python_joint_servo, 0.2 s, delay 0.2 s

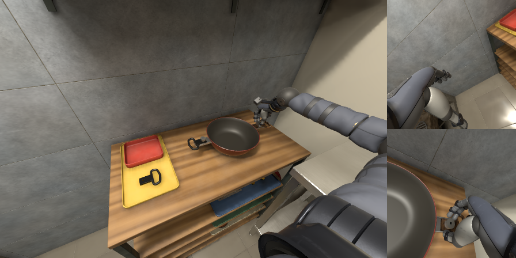R joints -19 88 18 90 70 -57 32, 496 -613 95, 0 1 -100, 89 -46 0, 30, tips 15 25 124, 23 69 125, 6 70 126, -10 41 59, -22 39 54. L joints -6 70 55 125 84 -107 19, 351 447 257, 0 0 -100, -100 0 0, 96, tips 15 12 123, 21 -106 124, 4 -106 125, -13 -107 122, -28 -104 102. Torso joints 665. Base. Head -27 39. Camera 126 -39 528, 69 -35 -63, -45 -89 0
right.servo_j([-0.332, 1.542, 0.314, 1.567, 1.221, -0.987, 0.566])
right.gripper.move(0.030)
right.move_thumb(0.015, 0.025, 0.124)
right.move_index(0.023, 0.069, 0.125)
right.move_middle(0.006, 0.070, 0.126)
right.move_ring(-0.010, 0.041, 0.059)
right.move_little(-0.022, 0.039, 0.054)
left.servo_j([-0.097, 1.221, 0.966, 2.187, 1.468, -1.873, 0.334])
left.gripper.move(0.096)
left.move_thumb(0.015, 0.012, 0.123)
left.move_index(0.021, -0.106, 0.124)
left.move_middle(0.004, -0.106, 0.125)
left.move_ring(-0.013, -0.107, 0.122)
left.move_little(-0.028, -0.104, 0.102)
torso.move(0.665)
base.move(0.000, 0.000, 0.000)
head.move(-0.470, 0.681)

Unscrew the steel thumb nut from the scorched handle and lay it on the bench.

right.servo_j([-0.629, 1.893, 0.318, 1.578, 1.154, -1.161, 1.571])
right.gripper.move(0.031)
right.move_middle(0.006, 0.070, 0.125)
right.move_ring(-0.010, 0.040, 0.065)
right.move_little(-0.022, 0.039, 0.058)
left.servo_j([-0.098, 1.220, 0.964, 2.187, 1.466, -1.870, 0.333])
